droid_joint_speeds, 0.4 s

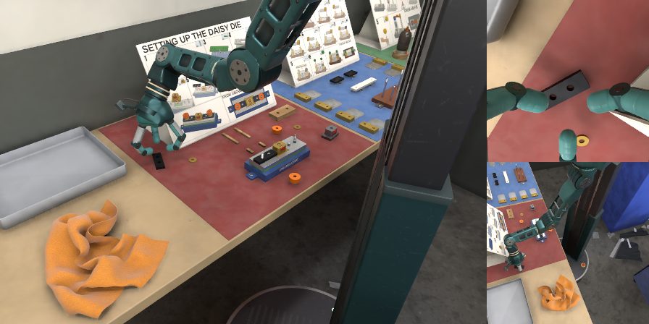R joints 24 20 64 40 -85 87, 480 -102 38, 0 0 -100, -42 -91 1, 42, tips 0 -29 136, 25 15 136, -26 15 137. Torso joints 828. Base. Camera 24 685 656, 22 -78 -59, -96 -29 3

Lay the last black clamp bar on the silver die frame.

[0.00, 0.15, -0.33, 0.02, 0.13, -0.13, 0.71, 0.000, 0.000, 0.000, 0.000, 0.000, 0.000, 0.000, 0.000, 0.000, 0.000, 0.000, 0.000, 0.000]
